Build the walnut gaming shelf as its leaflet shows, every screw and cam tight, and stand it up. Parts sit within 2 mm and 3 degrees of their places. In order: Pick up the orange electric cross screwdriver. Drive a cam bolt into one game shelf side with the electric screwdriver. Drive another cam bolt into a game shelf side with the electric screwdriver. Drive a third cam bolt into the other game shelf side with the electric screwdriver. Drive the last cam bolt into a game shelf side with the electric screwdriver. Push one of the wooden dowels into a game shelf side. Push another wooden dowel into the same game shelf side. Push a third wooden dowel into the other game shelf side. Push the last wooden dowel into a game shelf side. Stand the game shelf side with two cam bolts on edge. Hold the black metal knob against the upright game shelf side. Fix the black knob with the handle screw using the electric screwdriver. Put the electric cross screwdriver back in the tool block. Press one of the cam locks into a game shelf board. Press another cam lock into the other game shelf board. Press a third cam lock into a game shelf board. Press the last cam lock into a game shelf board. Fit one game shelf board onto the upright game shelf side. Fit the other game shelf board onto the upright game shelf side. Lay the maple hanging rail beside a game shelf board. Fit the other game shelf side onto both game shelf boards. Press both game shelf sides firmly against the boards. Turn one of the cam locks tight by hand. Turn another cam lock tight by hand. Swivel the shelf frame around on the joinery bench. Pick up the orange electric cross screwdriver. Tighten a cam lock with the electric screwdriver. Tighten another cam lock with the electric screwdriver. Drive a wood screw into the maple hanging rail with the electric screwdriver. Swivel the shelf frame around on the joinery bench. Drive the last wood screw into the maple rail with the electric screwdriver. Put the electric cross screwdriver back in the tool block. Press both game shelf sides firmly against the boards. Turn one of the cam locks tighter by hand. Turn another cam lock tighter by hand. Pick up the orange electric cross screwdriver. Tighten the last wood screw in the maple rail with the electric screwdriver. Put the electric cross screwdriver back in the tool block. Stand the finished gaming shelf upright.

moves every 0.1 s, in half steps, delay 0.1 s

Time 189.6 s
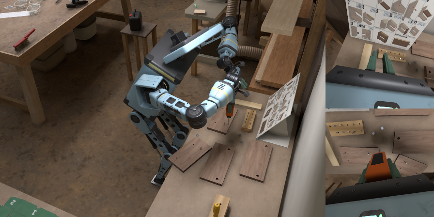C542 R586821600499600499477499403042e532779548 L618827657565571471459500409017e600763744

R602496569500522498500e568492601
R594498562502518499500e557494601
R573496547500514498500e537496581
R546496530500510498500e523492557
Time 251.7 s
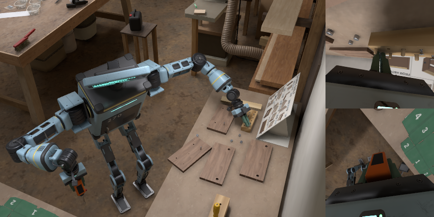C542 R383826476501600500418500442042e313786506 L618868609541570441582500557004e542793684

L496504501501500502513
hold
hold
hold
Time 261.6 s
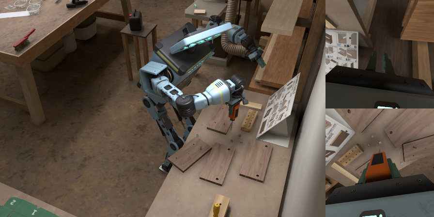C542 R594821596500600500422500437042e526776570 L667841731554571455564500577017e585794813

R599496560500508498500e588494578
R590494553500506500500e577496581
R566494539500504500500e559494568
R542496523
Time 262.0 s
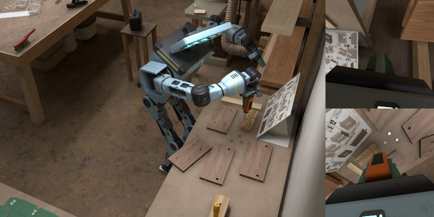C542 R615820609499600500419500442042e543775587 L667842731554571455564500577017e585794813

R519496507500502498500
hold
R500498498
hold
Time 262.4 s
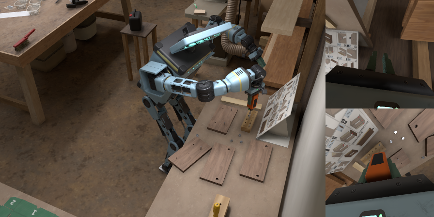C542 R618819610500600500418500443042e545775590 L667841731554571455564500577017e585794813

hold
hold
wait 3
R499498498
hold
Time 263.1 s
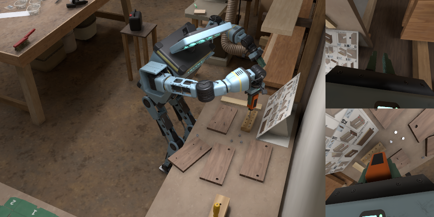C542 R619820610500600500418500443042e545775590 L667841731554571455564500577017e585794813

hold
hold
R484484490506508501500
R465470477514518503500
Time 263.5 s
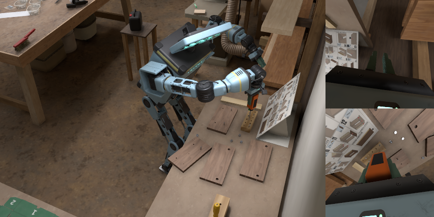C542 R618819610500600501418500443042e544775588 L667841731554571455564500577017e585794813

R446454462521526505500
R435450455525530506500
R448456462519524505500e450492453
R467472477514516503500e466492471
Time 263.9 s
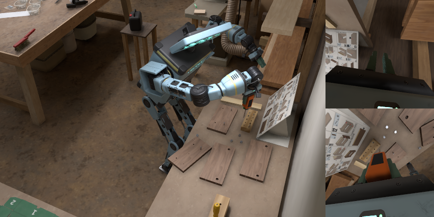C542 R608811603498599515409505459042e536774579 L667841731554571455564500577017e585794813

R483484492506508501500
hold
hold
hold
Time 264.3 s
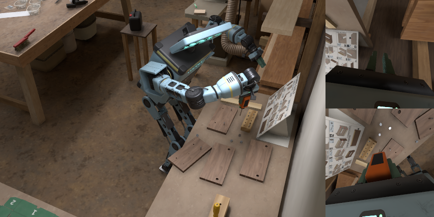C542 R603808600499598521406506466042e531773575 L667841731554571455564500577017e585794813

B500499501
B504495510
B511488526
R501500496 B518480543
B523475555
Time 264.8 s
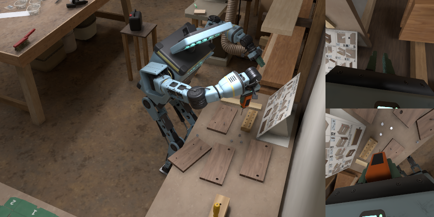C542 R607807601498598520407506463042e535773573 L665841734556570456561500579017e581794813

B526473559
B525474557
B520478547
B513485532
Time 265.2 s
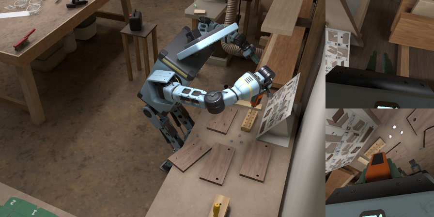C542 R625808604494598520416506446042e562773563 L657841746563571468545500589017e557794807

B505494514
hold
hold
hold
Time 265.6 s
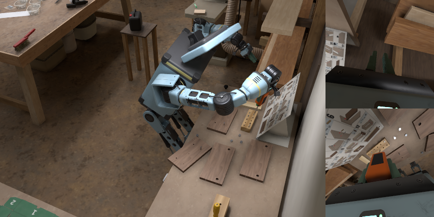C542 R628808606493598519418506442042e565773562 L655841749564571471542500591017e555794806

hold
hold
hold
hold
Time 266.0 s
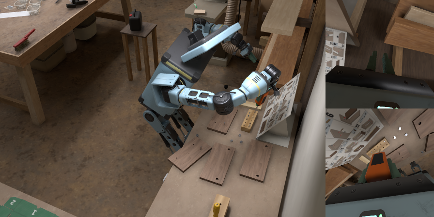C542 R628808605493598520418506443042e565773562 L655841748564571471542500591017e555794807

R491510504494500499500
R480524507489500495500
R468540513481500493500
R459550515475502492500
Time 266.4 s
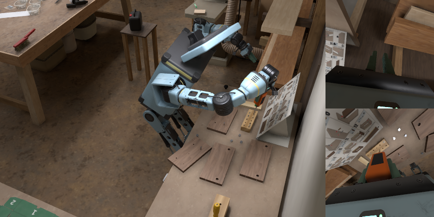C542 R625812607496599514418504442042e564774560 L655841749564571471542500591017e555794806

R466542514479502493500
R477526509487500495500
R489510503
hold
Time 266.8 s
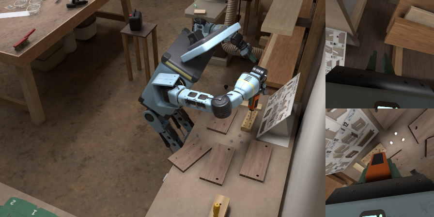C542 R619820609500600501418500442042e563775558 L655841749564571471542500591017e555794806

R500498500
hold
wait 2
R502508499
R505518497
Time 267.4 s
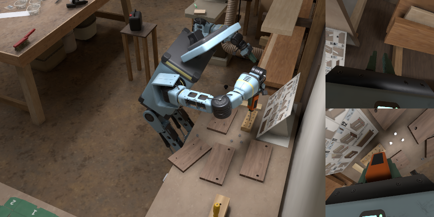C542 R619820609500600500418500442042e563776558 L655841749564571471542500591017e555794806

R503520497e502504500
R502514499
R500506500
hold
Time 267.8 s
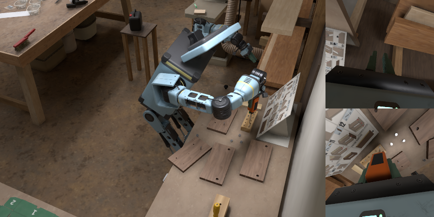C542 R620824609500600500418500442042e563777558 L655841749564571471542500591017e555794806

R500500500
R500502500
R500506500
R500508500
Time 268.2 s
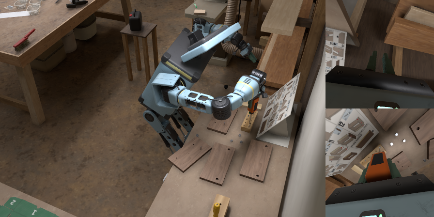C542 R619825609500600500418500442042e563778557 L655841749564571471542500591017e555794806

R500506500
R500502500
R500500500
hold
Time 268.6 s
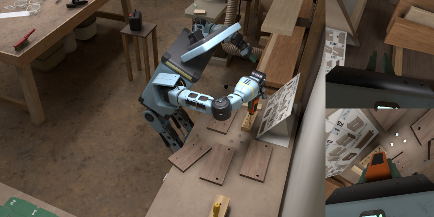C542 R620827609500600500418500442042e563778557 L655841749564571471542500591017e555794806

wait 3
R500500500
R500502500
R500502500
hold
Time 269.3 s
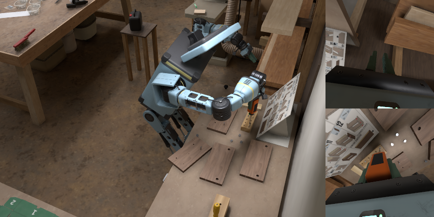C542 R620828609500600500418500442042e563779557 L655841749564571471542500591017e555794806

hold
hold
R498494500
R498488500
R500480500
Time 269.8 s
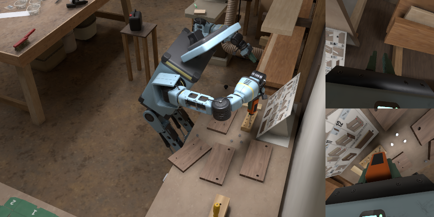C542 R619827609500600500418500442042e563779557 L655841749564571471542500591017e555794806

R500472502
R497462505498500500500
R494456509
R494470507
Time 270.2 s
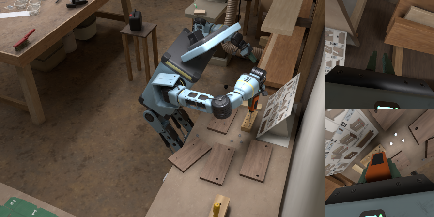C542 R619821609500600499418500442042e563776558 L655841749564571471542500591017e555794806

R497488503
hold
hold
R501502494504502501500
R505506487508502502500
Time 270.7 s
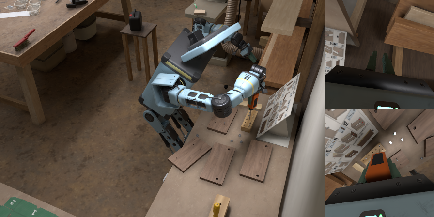C542 R619818610500600499418500442042e563774559 L655841749564571471542500591017e555794806

R510510478511500505500
R511512472515500506500e491512485
R512516470517500506500
R514516468515500506500
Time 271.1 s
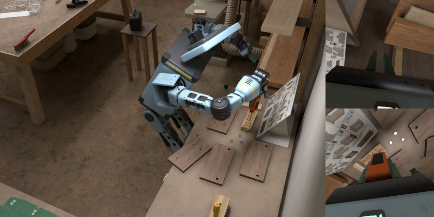C542 R621821605497599509418503443042e561778555 L655841749564571471542500591017e555794806

R514516468515500506500
R511512474515500506500
R506512485
R501512494504500501500
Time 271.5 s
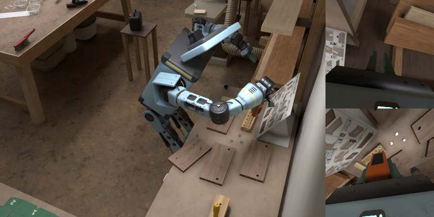C542 R623825599492598520418505444042e560783553 L655841748564571471542500591017e555794807

R500506500
hold
R500500502
R500502502
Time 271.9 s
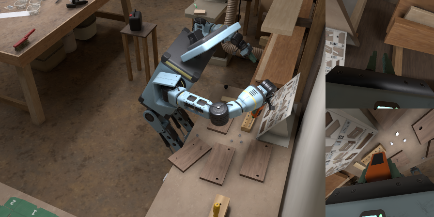C542 R623826598492597521418506444042e559784553 L655841749564571471542500591017e555794807

R500506502
R500508502
R500506502
R500506502
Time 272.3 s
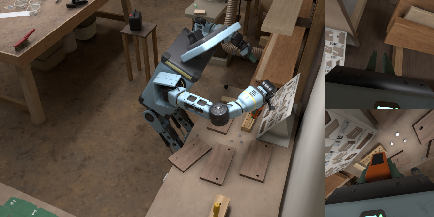C542 R623827599492597521418506444042e560784553 L655841749564571471542500591017e555794806

hold
hold
R500506502
hold
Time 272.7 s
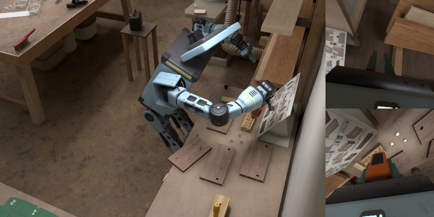C542 R623828599492597521418506444042e560785553 L655841749564571471542500591017e555794806

hold
hold
hold
hold
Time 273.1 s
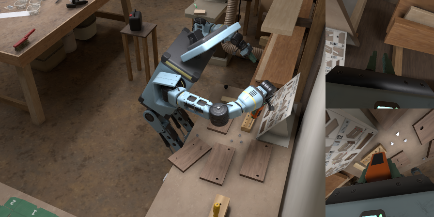C542 R623828599492597521418506443042e560785553 L655841749564571471542500591017e555794807

R500502502498500500500
R497502505496500499500
R496502507496500499500
R496502509496500499500
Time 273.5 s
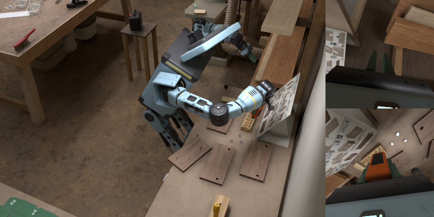C542 R623828599493598520418505443042e560784553 L655841749564571471542500591017e555794807

R498502510494500499500
R497504512494500499500
R495504511494500499500
R495504511494500499500
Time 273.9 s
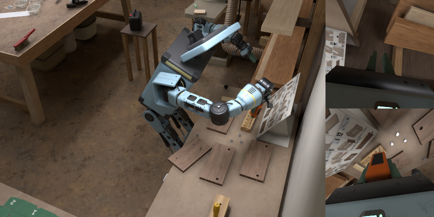C542 R622827601494599516418504443042e560783554 L655841749564571471542500591017e555794806

R496504509494500499500
R496504509494500499500
R495504511494500499500
R497504512496500499500
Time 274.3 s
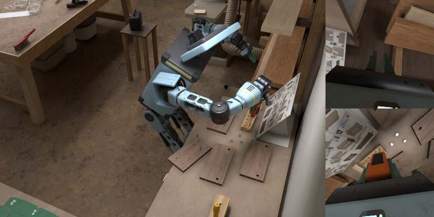C542 R621827603496599511418503443042e561782555 L655841749564571471542500591017e555794807

R497504512497500497500
R498504510495500497500
R496504509494500499500
R496504509494500499500
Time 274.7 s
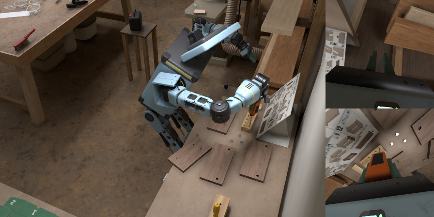C542 R621827606498600507418502443042e562781556 L655841749564571471542500591017e555794807

R496504509494500499500
R498504510494500499500
R498504510495500497500e503490505
R498504508495500497500
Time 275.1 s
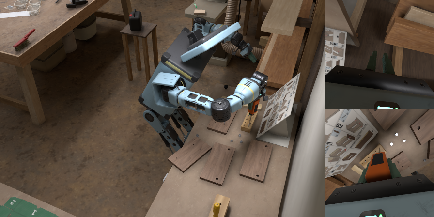C542 R620827607499600503418501443042e562780557 L655841749564571471542500591017e555794807

R497502505
R498502501498500500500
R500502500
hold
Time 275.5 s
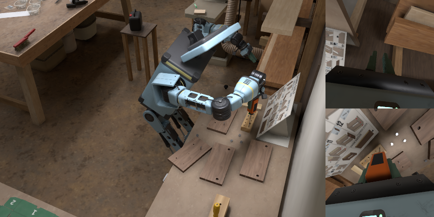C542 R619827609501600500418501442042e562778557 L655841749564571471542500591017e555794806

hold
hold
hold
hold
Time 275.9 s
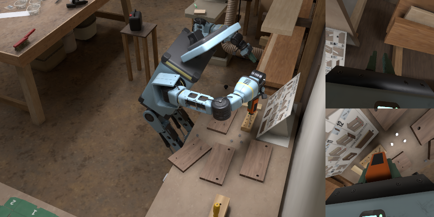C542 R619827609501600500418501442042e562778557 L655841749564571471542500591017e555794806

R500496500
R500488500
R500472500
R500458500
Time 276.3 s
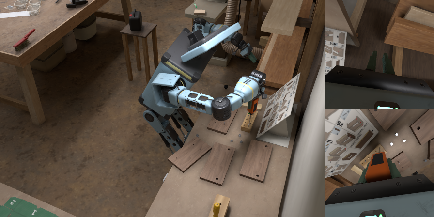C542 R619826609500600500418500443042e562778557 L655841749564571471542500591017e555794806

R500450500498500500500
R498448501
R500466502
R500488500
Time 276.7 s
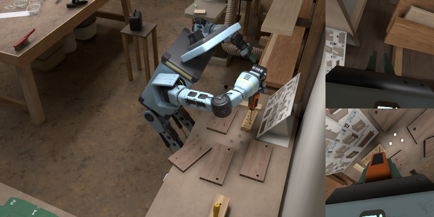C542 R619816609500600499418500443042e562773559 L655841749564571471542500591017e555794806

hold
hold
B498498497
B494493489
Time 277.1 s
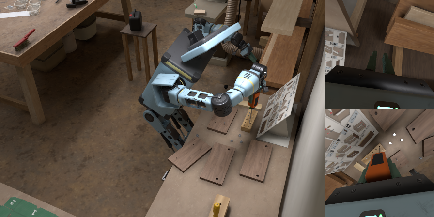C542 R619815608500600499418500443042e562773558 L655842748564571470542500591017e555794806

B489486478
B483479467
B478473459
B476470455
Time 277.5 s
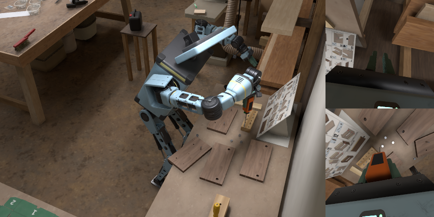C542 R603815594500600499413500451042e541773549 L652842730561571465550500587017e557794797

B476469454
B477471456
B479475461
B483480468
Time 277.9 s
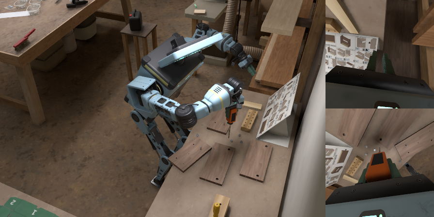C542 R579815576500600500408500461042e517773541 L644841705557571458560500580017e558794785

B489486478
B495494490
hold
hold
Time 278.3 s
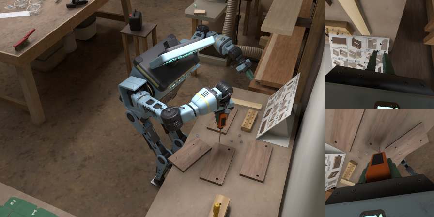C542 R568815570500600500406500467042e500773537 L640841695554571455564500577017e559794778

hold
hold
hold
hold
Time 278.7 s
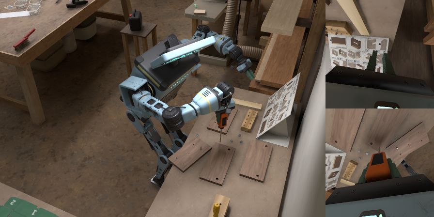C542 R568815570500600499406500466042e500773537 L640841696554571455564500577017e559794778

hold
R478502490500496500500
R450504477500494500500
R421508462500490500500
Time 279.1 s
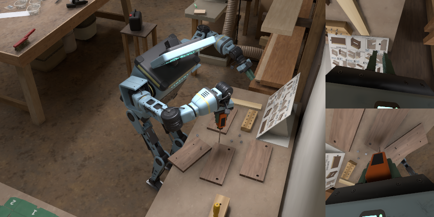C542 R563815568500600499407500464042e496774534 L640842696554571454564500577017e559794778

R400512455500486500500e404512445
R389514450500486500500e389512448
R388514452500486502500e389514458
R388514452500484502500
